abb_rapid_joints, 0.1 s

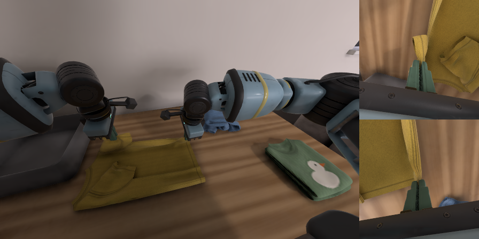R joints 136 36 -98 108 82 -81 -17, 557 -143 814, 26 0 -96, 96 -1 26, 2. L joints 138 28 -92 98 86 -90 -26, 580 118 868, 26 5 -97, -96 10 -25, 3. Torso joints 254. Base. Head -16 38. Camera 243 -23 1166, 75 -21 -62, -27 -96 0
T_ROB_R: MoveAbsJ [136.0,35.9,-97.7,107.6,82.2,-80.9,-16.5], vmax, fine, tool0;
T_ROB_R: g_MoveTo 2.4;
T_ROB_L: MoveAbsJ [138.0,28.4,-91.8,97.7,85.8,-89.8,-26.3], vmax, fine, tool0;
T_ROB_L: g_MoveTo 3.3;
Set_torso [253.6];
Set_base [0.0,0.0,0.0];
Set_head [-15.7,38.3];

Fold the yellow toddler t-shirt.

T_ROB_R: MoveAbsJ [136.6,37.2,-98.3,112.6,79.4,-80.8,-12.5], vmax, fine, tool0;
T_ROB_R: g_MoveTo 1.3;
T_ROB_L: MoveAbsJ [139.3,30.3,-92.0,106.8,85.0,-91.4,-14.3], vmax, fine, tool0;
T_ROB_L: g_MoveTo 1.2;
Set_base [-0.2,0.0,0.0];
